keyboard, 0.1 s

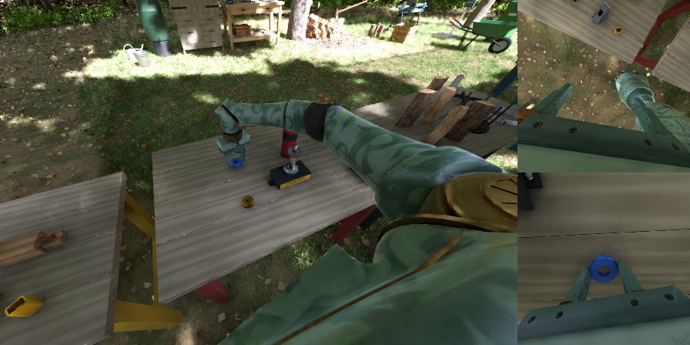R -91 498 496, 0 100 -1, -83 -1 -56, 48. L -535 86 -151, 0 100 0, 83 0 56, 110. Base. Head -34 49. Camera 532, 0 75 66, 100 0 0

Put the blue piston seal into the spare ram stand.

R> d8 r23 s2 q2 x13
